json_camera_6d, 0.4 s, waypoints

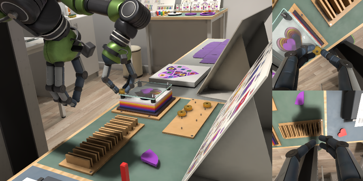R -141 16 669, 9 93 36, -49 35 -80, 7, tips 0 -13 145, 12 11 146, -12 11 146. L -47 -7 971, 11 93 36, -96 18 -19, 13, tips 0 16 144, 12 -15 146, -12 -12 145. Base. Camera 414, -8 -93 -36
{"right": {"position": [-0.141, 0.016, 0.669], "rotation": [0.866, 0.107, -0.489, -0.492, 0.353, -0.796], "gripper": 0.007, "thumb": [0.000, -0.013, 0.145], "index": [0.012, 0.011, 0.146], "middle": [-0.012, 0.011, 0.146]}, "left": {"position": [-0.047, -0.007, 0.971], "rotation": [0.243, 0.328, -0.913, -0.964, 0.185, -0.190], "gripper": 0.013, "thumb": [0.000, 0.016, 0.144], "index": [0.012, -0.015, 0.146], "middle": [-0.012, -0.012, 0.145]}, "base": [0.000, 0.000, 0.000]}

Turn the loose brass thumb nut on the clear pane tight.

{"right": {"position": [-0.142, 0.016, 0.669], "rotation": [0.866, 0.109, -0.487, -0.492, 0.357, -0.794], "gripper": 0.007, "thumb": [0.000, -0.012, 0.145], "index": [0.012, 0.010, 0.146], "middle": [-0.012, 0.010, 0.146]}, "left": {"position": [-0.047, -0.007, 0.970], "rotation": [-0.124, 0.361, -0.924, -0.986, 0.059, 0.155], "gripper": 0.000, "thumb": [0.000, -0.009, 0.132], "index": [0.012, 0.009, 0.135], "middle": [-0.012, 0.005, 0.137]}, "base": [0.000, 0.000, 0.000]}
